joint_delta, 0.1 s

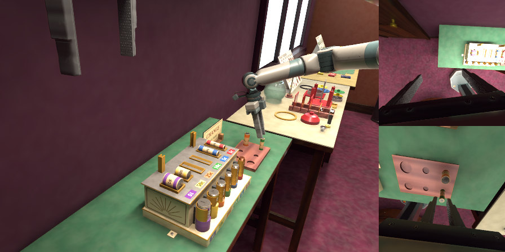R joints 57 63 -77 82 87 -89 -151, 488 -517 86, -33 7 -94, -20 -98 0, 31. L joints 121 38 -101 63 -72 108 -155, 686 373 585, 0 0 -100, 0 -100 0, 128. Torso joints 872. Base. Camera 431 725 673, 29 -86 -43, -94 -33 4

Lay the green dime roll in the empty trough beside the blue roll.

R484485489475494527489500 L500500500499500500500500 B500500500
